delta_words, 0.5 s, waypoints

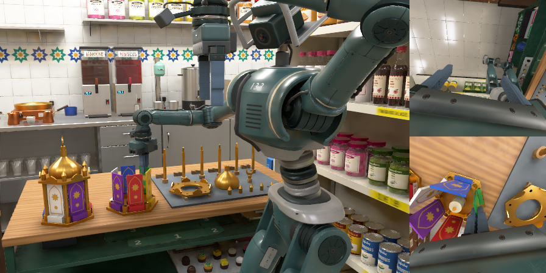R -244 404 1419, 0 100 0, 62 0 78, 3. L 10 54 668, 0 100 0, -17 0 99, 110. Base. Camera 538, 0 19 98, 100 1 0

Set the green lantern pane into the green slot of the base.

R right 0 tipaway 0 open 17 B500500500
